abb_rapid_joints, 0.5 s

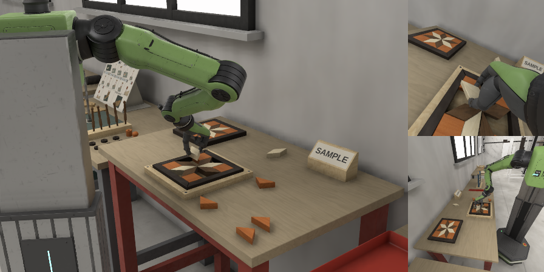R joints -47 67 130 -68 120, 302 -393 73, 20 12 -97, 52 -86 0, 19, tips 15 24 124, 16 70 125, 6 45 63, -10 43 56. Torso joints 808. Base. Camera -1226 -376 683, 94 -3 -34, -5 -100 -4
MoveAbsJ [-47.3,66.8,130.4,-67.9,120.4], vmax, fine, tool0;
g_MoveTo 18.7;
Set_thumb [15.1,24.0,123.8];
Set_index [16.0,70.0,125.4];
Set_middle [6.3,45.3,62.9];
Set_ring [-9.9,42.7,55.8];
Set_torso [808.4];
Set_base [0.0,0.0,0.0];

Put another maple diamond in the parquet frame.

MoveAbsJ [-45.1,62.1,128.6,-66.7,115.0], vmax, fine, tool0;
g_MoveTo 3.6;
Set_thumb [16.6,37.9,120.2];
Set_index [17.0,56.2,121.3];
Set_middle [6.3,45.4,63.0];
Set_ring [-9.8,42.8,55.8];
Set_base [0.1,0.0,0.0];
